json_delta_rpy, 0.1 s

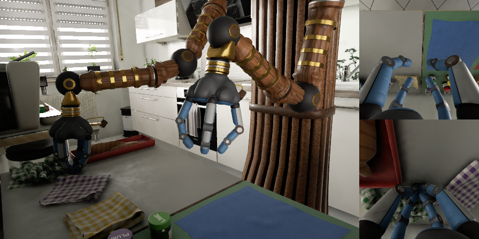R 845 -217 779, 10 0 -99, 71 70 8, 5, tips 0 -11 179, 12 0 179, 0 13 179, -13 0 179. L 604 186 898, 26 0 -97, -68 71 -18, 60, tips 0 40 179, 40 0 179, 0 -40 179, -40 0 179. Base. Camera 1007 630 1100, -58 -79 -22, -80 60 -5

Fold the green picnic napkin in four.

{"right": {"position": {"x": -6.2, "y": 3.8, "z": -0.6}, "rotation": {"roll": -0.2, "pitch": 0.2, "yaw": 0.0}}}
